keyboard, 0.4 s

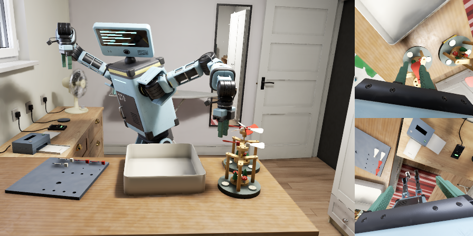R -641 176 1706, 0 100 0, -58 0 82, 110. L 220 408 1239, 1 100 -1, 68 0 74, 29. Base. Camera 666, 1 27 96, 100 -3 0

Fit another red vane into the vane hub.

L> a100 f21 w26 e25
